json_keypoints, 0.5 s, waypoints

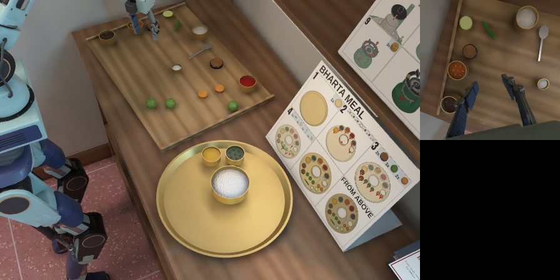R 513 281 83, 10 9 -99, 61 -79 -1, 65. Base. Camera 181 -1020 1151, 25 56 -79, 91 -41 -1
{"arm": {"points": [501.0, 270.8, 201.6, 487.4, 314.9, 83.0, 539.0, 247.6, 82.4]}, "base": [0.0, 0.0, 0.000]}

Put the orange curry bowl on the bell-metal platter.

{"arm": {"points": [489.0, 370.7, 196.1, 474.9, 416.3, 78.1, 529.4, 351.3, 77.0]}, "base": [0.1, 0.0, 0.000]}
